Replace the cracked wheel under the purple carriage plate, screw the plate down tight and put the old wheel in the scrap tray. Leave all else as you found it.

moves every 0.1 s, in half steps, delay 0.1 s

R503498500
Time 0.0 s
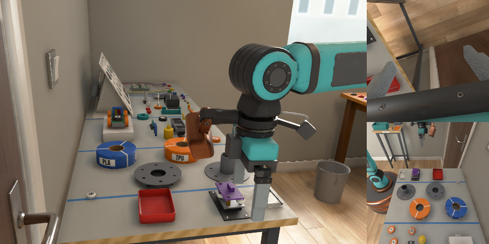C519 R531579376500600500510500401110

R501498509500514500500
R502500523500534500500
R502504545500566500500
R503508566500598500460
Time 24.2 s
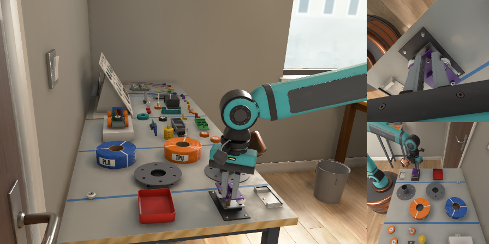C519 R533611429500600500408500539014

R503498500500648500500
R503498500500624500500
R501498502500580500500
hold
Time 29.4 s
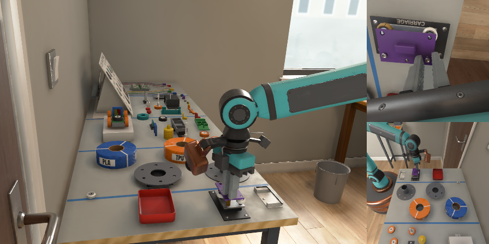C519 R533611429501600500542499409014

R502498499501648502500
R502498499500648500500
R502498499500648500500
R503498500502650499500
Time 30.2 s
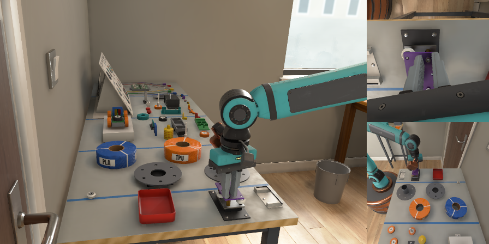C519 R533610429500600500405500468014

R502498499500650500500
R500498500500650500500
R500498500500650500500
R503498500500648500500
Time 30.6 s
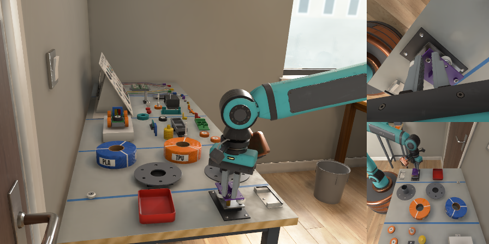C519 R533611429500600500413500549014

R503498500499640498500
R503498500499602498500
R502498499500558500500
hold
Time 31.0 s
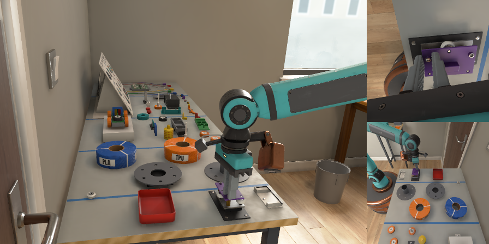C519 R533611429500600500472500596014

hold
hold
hold
R501496502500454500486
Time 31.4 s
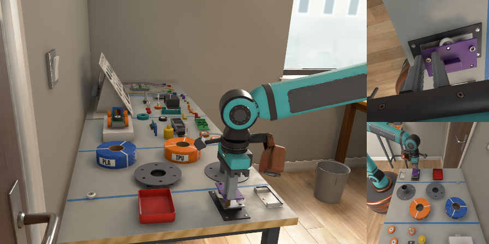C519 R533611429500600500482500598014

R501496502500406500500
R501498502500370500500
R502498499500356500500
R502498499500352500500
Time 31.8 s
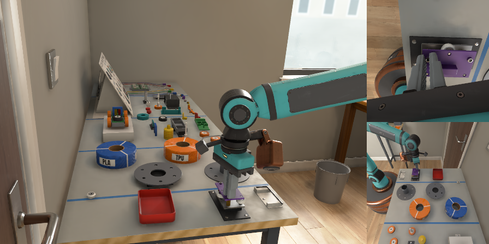C519 R533611429500600500446500584007

R502498499500350500500
R502498499500350500500
R502498499498352501500
R502498499498352501500
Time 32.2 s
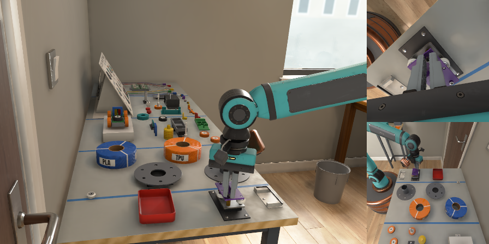C519 R533611429501600500401501516007

R502496499498352501500
R502496499500350503500
R502496499500350503500
R502496499500350503500
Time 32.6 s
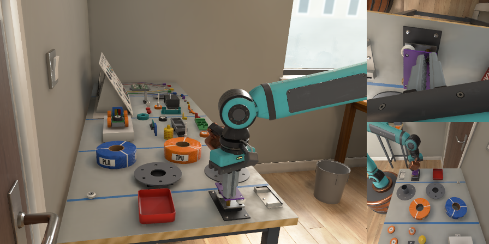C519 R533610429501600500422500438007

R502496499500352500500
R502496499500352500500
R502496499498352501500
R502496499498350501500
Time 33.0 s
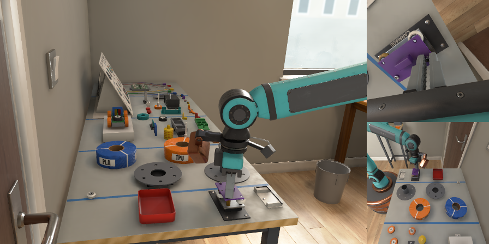C519 R533610429501600500494500400007

R502496499498350501500
R502496499500352500500
R502496499500352500500
R502496499499352498500
